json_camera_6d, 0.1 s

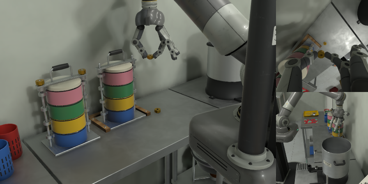R 51 -156 1207, 4 92 38, 98 3 -18, 20, tips 0 -26 175, 30 102 174, 0 17 177, -30 95 176. Camera 559, -4 -93 -38
{"arm": {"position": [0.051, -0.156, 1.207], "rotation": [0.175, -0.381, 0.908, 0.984, 0.026, -0.179], "gripper": 0.020, "thumb": [0.000, -0.026, 0.175], "index": [0.030, 0.102, 0.174], "middle": [0.000, 0.017, 0.177], "ring": [-0.030, 0.095, 0.176]}}

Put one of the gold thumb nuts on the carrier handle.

{"arm": {"position": [0.011, -0.180, 1.178], "rotation": [0.173, -0.375, 0.911, 0.984, 0.023, -0.177], "gripper": 0.005, "thumb": [0.000, -0.014, 0.171], "index": [0.030, 0.108, 0.170], "middle": [0.000, 0.001, 0.171], "ring": [-0.030, 0.094, 0.176]}}
